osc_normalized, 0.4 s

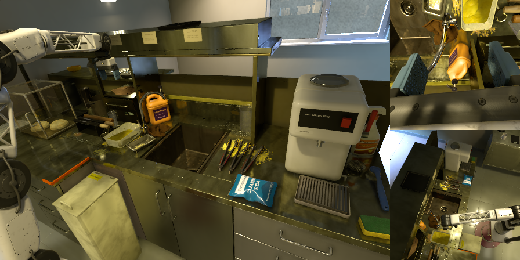R 865 154 1332, 1 -1 -100, 3 100 -1, 85. Camera -130 -727 1620, 81 32 -49, 31 -94 -11

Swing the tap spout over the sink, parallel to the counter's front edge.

[0.342, -0.275, -0.220, -0.088, -0.214, -0.450, -0.09]
